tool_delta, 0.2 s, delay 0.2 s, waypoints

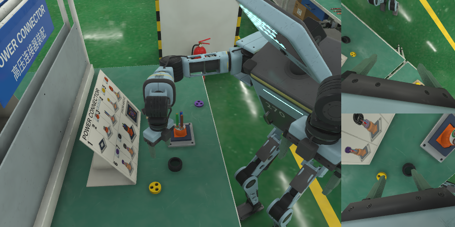R -65 777 684, 0 100 1, 65 0 76, 70. L 289 524 384, 0 100 0, 54 0 -84, 110. Base. Camera 898, -2 66 75, 100 3 0

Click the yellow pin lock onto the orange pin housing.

R471419550501500533500 L500499500 B500500500
